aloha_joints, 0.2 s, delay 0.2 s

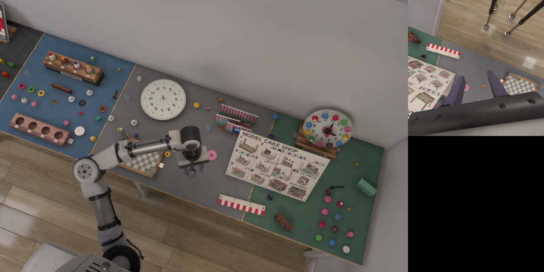R joints -48 111 74 102 -129 -99 -97, 649 -96 335, -20 -13 -97, -57 82 0, 47. Torso joints 651. Base. Camera 317 -216 1643, 34 10 -94, 35 -93 3
[-0.829, 1.944, 1.283, 1.780, -2.244, -1.733, -1.691, 0.43, 0.651, 0.000, 0.000, 0.000]

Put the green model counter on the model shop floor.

[-0.829, 1.943, 1.284, 1.780, -2.244, -1.733, -1.690, 0.43, 0.651, 0.016, -0.054, 0.000]
